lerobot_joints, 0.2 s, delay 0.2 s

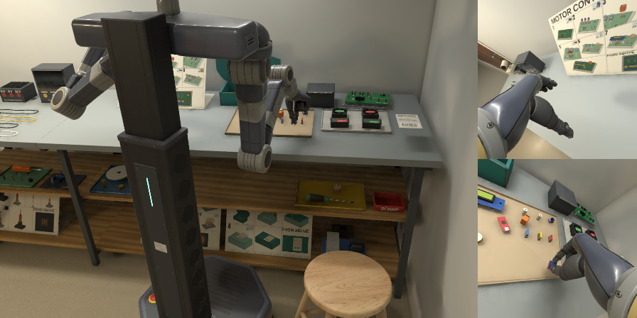R joints -11 8 9 118 -9 -89 10, 448 -205 869, 0 0 -100, 98 -19 0, 0, tips 14 36 125, 16 56 127, 7 44 65, -9 40 58, -21 40 52. L joints -73 -59 125 131 47 -113 45, 273 471 1027, 0 0 -100, -58 -82 0, 96, tips 15 12 123, 21 -106 124, 4 -106 125, -13 -107 122, -28 -104 102. Torso joints 564. Base. Camera -936 -723 1545, 76 42 -50, 46 -89 -6
{"right_j1.pos": -10.8, "right_j2.pos": 7.7, "right_j3.pos": 8.8, "right_j4.pos": 118.0, "right_j5.pos": -8.9, "right_j6.pos": -89.0, "right_j7.pos": 9.8, "right_grip.pos": 0, "right_thumb_x.pos": 13.9, "right_thumb_y.pos": 35.9, "right_thumb_z.pos": 124.8, "right_index_x.pos": 16.0, "right_index_y.pos": 55.9, "right_index_z.pos": 126.6, "right_middle_x.pos": 6.6, "right_middle_y.pos": 44.1, "right_middle_z.pos": 64.6, "right_ring_x.pos": -9.4, "right_ring_y.pos": 40.4, "right_ring_z.pos": 57.9, "right_little_x.pos": -21.0, "right_little_y.pos": 40.1, "right_little_z.pos": 52.4, "left_j1.pos": -72.9, "left_j2.pos": -59.2, "left_j3.pos": 124.8, "left_j4.pos": 130.6, "left_j5.pos": 47.4, "left_j6.pos": -112.8, "left_j7.pos": 44.8, "left_grip.pos": 100, "left_thumb_x.pos": 15.0, "left_thumb_y.pos": 12.0, "left_thumb_z.pos": 123.1, "left_index_x.pos": 21.1, "left_index_y.pos": -105.7, "left_index_z.pos": 124.2, "left_middle_x.pos": 4.0, "left_middle_y.pos": -106.2, "left_middle_z.pos": 125.3, "left_ring_x.pos": -12.5, "left_ring_y.pos": -106.9, "left_ring_z.pos": 121.5, "left_little_x.pos": -28.1, "left_little_y.pos": -104.4, "left_little_z.pos": 102.2, "t1.pos": 563.8, "forward.pos": 0.0, "left.pos": 0.0, "turn_left.pos": 0.0}

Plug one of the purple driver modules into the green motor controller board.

{"right_j1.pos": -1.8, "right_j2.pos": 18.0, "right_j3.pos": 14.5, "right_j4.pos": 123.6, "right_j5.pos": -4.7, "right_j6.pos": -103.4, "right_j7.pos": -2.6, "right_grip.pos": 1, "right_thumb_x.pos": 17.0, "right_thumb_y.pos": 54.9, "right_thumb_z.pos": 118.7, "right_index_x.pos": 18.8, "right_index_y.pos": 36.4, "right_index_z.pos": 118.8, "right_middle_x.pos": 6.6, "right_middle_y.pos": 45.1, "right_middle_z.pos": 62.8, "right_ring_x.pos": -10.4, "right_ring_y.pos": 41.0, "right_ring_z.pos": 57.2, "right_little_x.pos": -21.2, "right_little_y.pos": 41.5, "right_little_z.pos": 51.2, "left_j1.pos": -72.8, "left_j2.pos": -59.2, "left_j3.pos": 124.9, "left_j4.pos": 130.7, "left_j5.pos": 47.5, "left_j6.pos": -112.8, "left_j7.pos": 44.8, "left_grip.pos": 100, "left_thumb_x.pos": 15.0, "left_thumb_y.pos": 12.0, "left_thumb_z.pos": 123.1, "left_index_x.pos": 21.1, "left_index_y.pos": -105.7, "left_index_z.pos": 124.2, "left_middle_x.pos": 4.0, "left_middle_y.pos": -106.2, "left_middle_z.pos": 125.3, "left_ring_x.pos": -12.6, "left_ring_y.pos": -106.9, "left_ring_z.pos": 121.5, "left_little_x.pos": -28.2, "left_little_y.pos": -104.4, "left_little_z.pos": 102.2, "t1.pos": 563.8, "forward.pos": 0.0, "left.pos": 0.2, "turn_left.pos": 0.0}
